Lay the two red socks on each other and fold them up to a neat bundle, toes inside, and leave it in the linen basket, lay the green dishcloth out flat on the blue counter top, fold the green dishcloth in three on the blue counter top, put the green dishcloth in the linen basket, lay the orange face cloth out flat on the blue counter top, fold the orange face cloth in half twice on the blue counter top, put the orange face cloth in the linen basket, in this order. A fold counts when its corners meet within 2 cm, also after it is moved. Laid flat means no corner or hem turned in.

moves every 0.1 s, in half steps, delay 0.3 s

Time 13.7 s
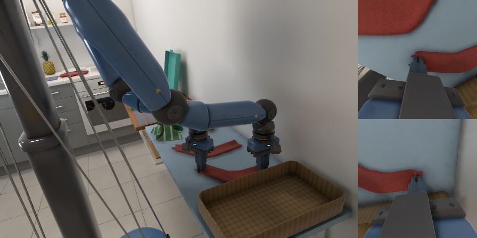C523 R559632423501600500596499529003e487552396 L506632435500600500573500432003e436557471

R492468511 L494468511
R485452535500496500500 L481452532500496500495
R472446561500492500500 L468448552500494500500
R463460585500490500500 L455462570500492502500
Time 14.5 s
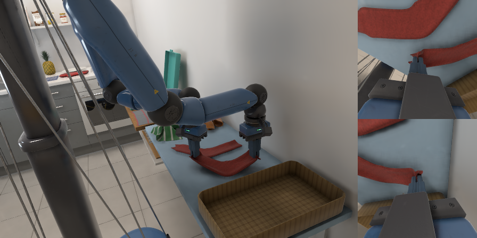C523 R552621439500600500594500534003e483553402 L498621448500600500577500436002e422561479

R473518581502492500500 L467520570500492500500
R481526568502494502500 L476528561
R487532555502496502508 L482532552502496502500
R494534539 L492536536
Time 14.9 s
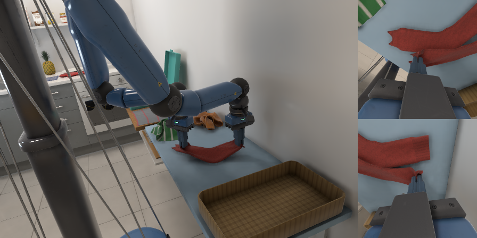C523 R544623460500600499591500541003e484549411 L489622466500600499581499441002e409561484

R502536524500500500511 L500536522502500500512
R504524513 L500524512
R505512505500500500510 L497512507500500500522
R507506503 L493506505
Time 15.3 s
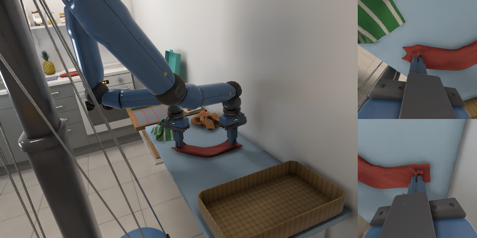C523 R542630471499600500590501543011e489543420 L485630476500600500582500443002e407561484

R509504503500500500507 L487504508500500500529
R513504506 L489502508
R515500506 L491500508
R513482504 L493484507
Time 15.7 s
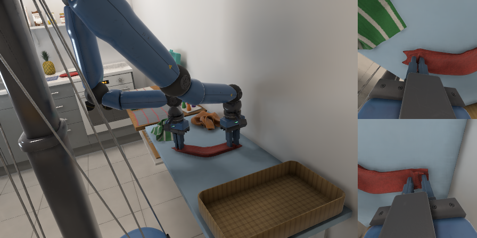C523 R543632472500600500590501543030e492540423 L484632478500600500582500443023e405561484

R506466499 L494466503
R495458497 L498456500
R487458494 L498458498
R489474496 L498474498
